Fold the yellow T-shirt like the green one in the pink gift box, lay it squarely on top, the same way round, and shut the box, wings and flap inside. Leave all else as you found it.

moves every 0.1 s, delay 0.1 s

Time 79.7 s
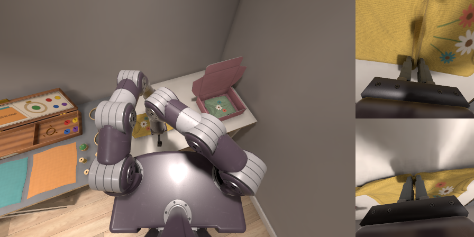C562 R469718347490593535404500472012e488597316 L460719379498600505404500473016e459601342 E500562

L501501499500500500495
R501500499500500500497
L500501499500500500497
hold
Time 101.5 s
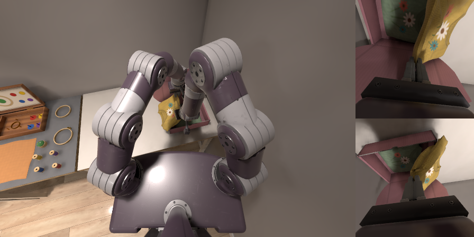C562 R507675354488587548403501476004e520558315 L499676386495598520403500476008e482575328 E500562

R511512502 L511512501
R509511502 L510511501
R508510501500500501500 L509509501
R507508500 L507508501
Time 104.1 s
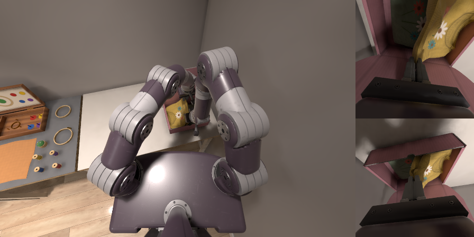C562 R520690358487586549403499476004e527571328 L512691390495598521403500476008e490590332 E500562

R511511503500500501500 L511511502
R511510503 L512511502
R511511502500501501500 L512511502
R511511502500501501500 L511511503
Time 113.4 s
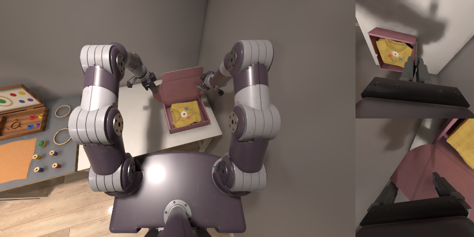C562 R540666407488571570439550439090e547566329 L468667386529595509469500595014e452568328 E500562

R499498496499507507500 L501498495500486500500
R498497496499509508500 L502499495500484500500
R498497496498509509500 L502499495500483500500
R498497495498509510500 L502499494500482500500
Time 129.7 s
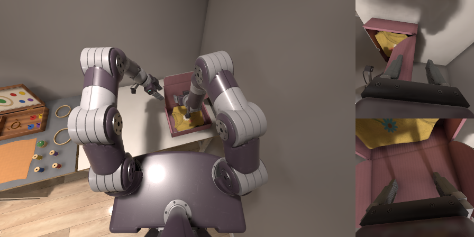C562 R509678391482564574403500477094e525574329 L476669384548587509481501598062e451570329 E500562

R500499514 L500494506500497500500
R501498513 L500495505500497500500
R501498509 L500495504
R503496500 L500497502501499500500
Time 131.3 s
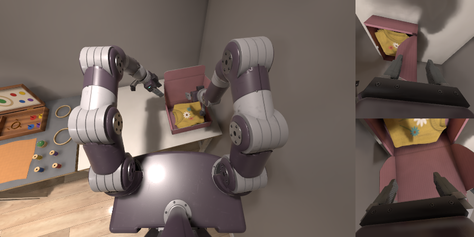C562 R529663383483571568403500476094e541557319 L476667387548587511477500597062e450570329 E500562

R522485504498500500500
R521486504498500500500
R519487504498501499500
R516488504498501499500
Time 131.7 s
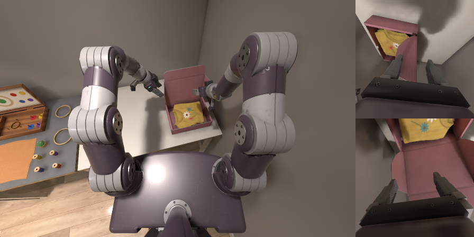C562 R538658385484573566403500476094e547553316 L476667387548587511477500597062e450570329 E500562

R512491504
R507494502
hold
hold
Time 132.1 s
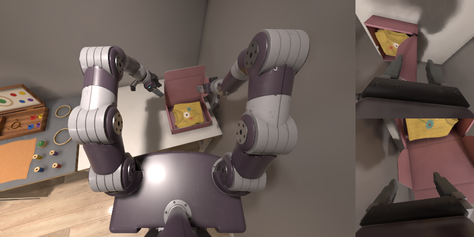C562 R542655386484574565403500477094e549552315 L476667387548587511477500597062e450570329 E500562

hold
R501500501
R502500503499501500500
R503501505
R503502506500502500500
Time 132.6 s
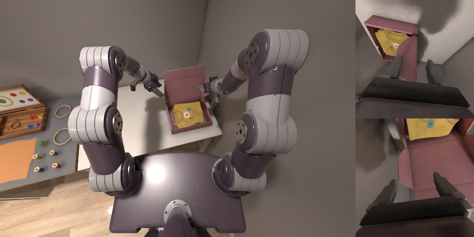C562 R542656388485575565403500477094e549552316 L476667387548587511477500597062e450570329 E500562

R504504507500502499500
R503505507500502499500
R502506509500503500500
R501508509500503500500
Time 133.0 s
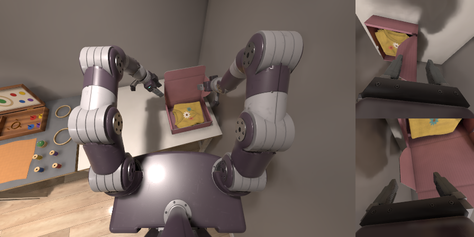C562 R544658391488575565402501481094e549555319 L476667387548587511477500597062e450570329 E500562

R501509509500502500500
R501509509500502500500
R500508507500502500500
R500506505 L500499499
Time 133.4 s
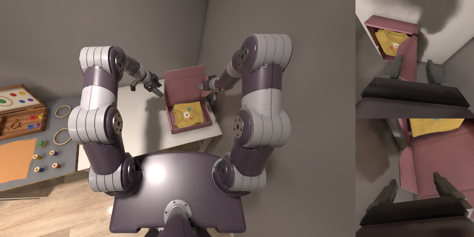C562 R544662395490575565401500484094e549559323 L476667387548587511477500597062e450570329 E500562

R500502503500501499500
R500500500
R500499498500500500500
hold
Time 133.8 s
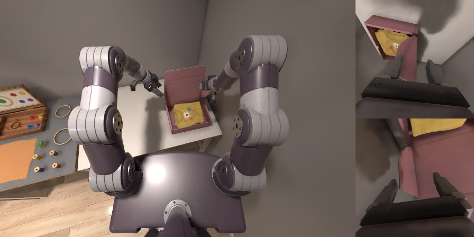C562 R544663396491575565401501485094e548560323 L476667387548587511477500597062e450570329 E500562

R500499499
R500500499500500500495
R499500499
R498499499500500500495 L501499500
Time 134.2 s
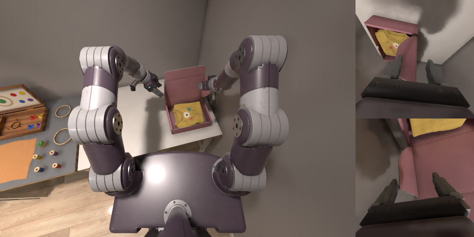C562 R544663396490575565401501485089e548560323 L476667387548587511477500597062e450570329 E500562

L502498500
R497499498500500500495 L502498500
R497499498 L502498501
R496499498500500500495
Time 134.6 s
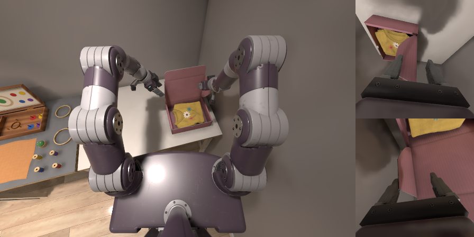C562 R543663396491576565401501485079e548560323 L476666387548587511477500597062e451570330 E500562

R496499498 L502499501
R496499498500500500495 L502499501500501501500
R496499498 L502498501
R497499498500500500495 L502498501500500500500
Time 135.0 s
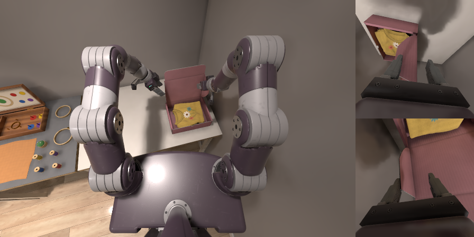C562 R541663396491576565401501485070e547560323 L477666388547588511478500598062e451570330 E500562

R497499498
R498499499501500500495 L501499500
R498499499
R499499499500500500495
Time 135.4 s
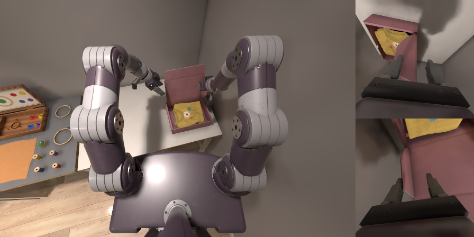C562 R540663395491575565401501485060e546560323 L477666389547588511478500597062e452571330 E500562

hold
R500499499500500500495
hold
R500499499500499500495
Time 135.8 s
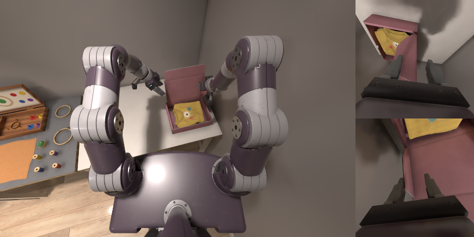C562 R540663395491576565401501485050e546560323 L477666389547588511478500597062e451571330 E500562

hold
R500499499500500500495
hold
R500499499500500500495
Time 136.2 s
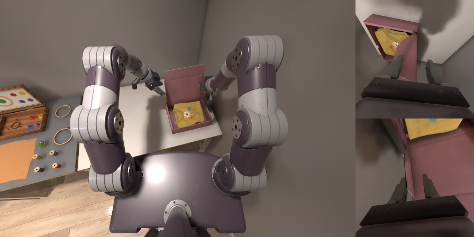C562 R540663395491576565401501485041e546560323 L477666389547588511478500597062e451571330 E500562

hold
R500499499500500500495
hold
R499499499501500500495
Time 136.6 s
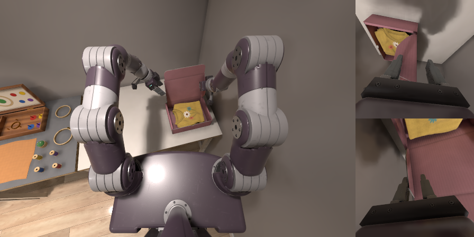C562 R540663395491576565401501484031e546560323 L477666389547588511478500597062e451571330 E500562

hold
R499499499500500500495
hold
R500499498500500500495
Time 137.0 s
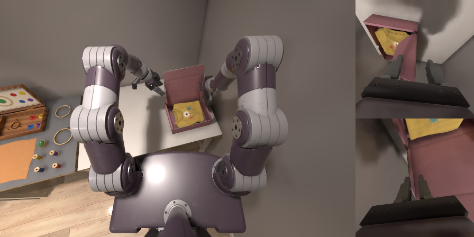C562 R540663396491576565401501485022e546560323 L477666388547588511478500597062e451570330 E500562

hold
R500499499500500500495
hold
R499498499500500500496
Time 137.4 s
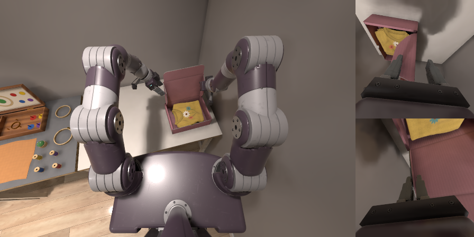C562 R540663395491576565401501485013e546560323 L477666388547588511478500597062e451570330 E500562

hold
R499499499500499500497
R500499499
R500499498501500500497
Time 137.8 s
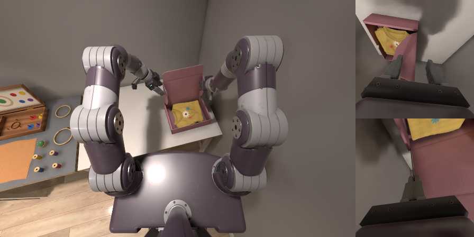C562 R540663396491576565401501484003e546560323 L477666388547588510478500597062e451570330 E500562

hold
hold
hold
hold
R499499499500500501504
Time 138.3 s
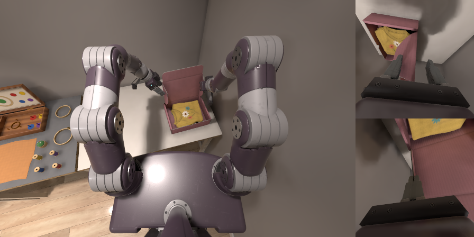C562 R540663395491575565401501485002e546560323 L477666388547588510478500597062e451570330 E500562

hold
hold
R500499498500499500500
hold
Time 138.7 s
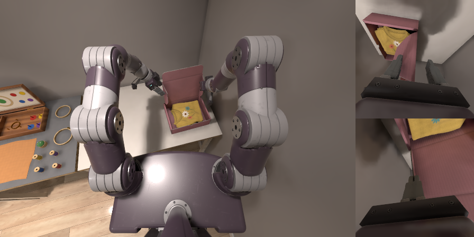C562 R540663395491575565401501485002e546560323 L477666388547588510478500597062e451570330 E500562

hold
R499498499
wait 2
R499499499
hold
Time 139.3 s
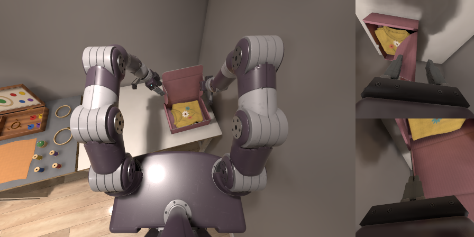C562 R540663395491576565401501484002e546560323 L477666388547588510478500597062e451570330 E500562

hold
hold
hold
hold
L500499499500500500500
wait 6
R500499497502500501500 L501500497
R501500494504500501500 L502500495
R501501492505500501500 L502500493
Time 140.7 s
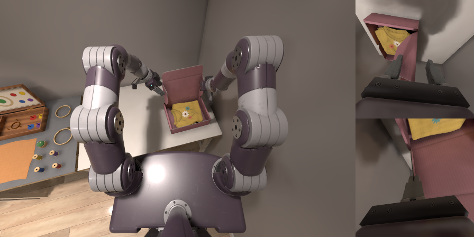C562 R540664395490574566401501485002e546560323 L477666388547588510478501598062e452570330 E500562

R501502491505500502500 L502501492
R502502491506500502500 L503502491
R502503490507500503500 L503502491500499499500
R502503489507499503500 L503502490
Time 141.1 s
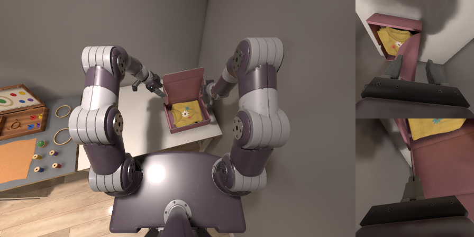C562 R541665392489568572401500485002e547562323 L478667385547588510478500597062e452569328 E500562

R502504489507499502500 L503503489
R502505489508500503500 L503503489
R502505488508500503500 L503504490500501500500
R502506489508500503500 L504504490500502500500
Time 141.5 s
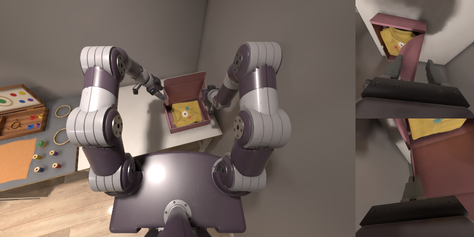C562 R542667388487559580401499485002e549566326 L480669381548587511477500597062e453568327 E500562

R502506489507500503500 L504504491500502500500
R502507490506499503500 L504504491500502499500
R501507491506499502500 L504504491500502499500
R501507492505500502500 L503504492500502500500
